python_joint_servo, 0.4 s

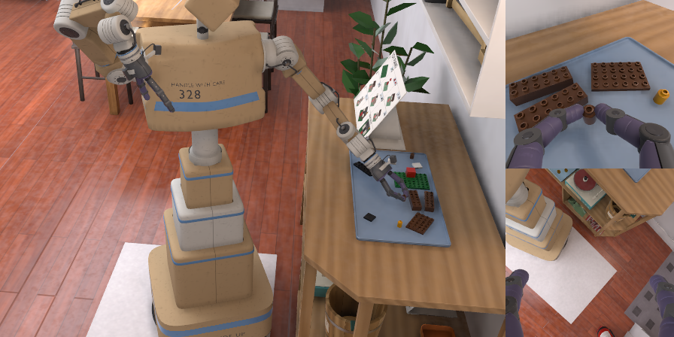R joints 150 28 -114 81 -84 62 122, 370 -193 1287, 2 40 -92, 91 36 18, 126, tips 0 -74 146, 0 74 147. L joints -16 39 9 94 4 -41 143, 397 633 835, 64 52 -57, 64 -77 1, 9, tips 0 13 145, 0 -13 146. Torso joints 528. Base. Camera 1832 -320 2058, -79 22 -57, 25 97 2
right.servo_j([2.613, 0.495, -1.986, 1.415, -1.461, 1.090, 2.137])
right.gripper.move(0.126)
right.move_thumb(0.000, -0.074, 0.146)
right.move_index(0.000, 0.074, 0.147)
left.servo_j([-0.285, 0.688, 0.154, 1.647, 0.076, -0.724, 2.496])
left.gripper.move(0.009)
left.move_thumb(0.000, 0.013, 0.145)
left.move_index(0.000, -0.013, 0.146)
torso.move(0.528)
base.move(0.000, 0.000, 0.000)

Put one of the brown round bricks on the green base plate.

right.servo_j([2.612, 0.494, -1.987, 1.414, -1.460, 1.090, 2.136])
left.servo_j([-0.504, 0.755, 0.417, 1.570, -0.126, -0.517, 2.638])
left.gripper.move(0.000)
left.move_thumb(0.000, -0.005, 0.136)
left.move_index(0.000, 0.013, 0.132)
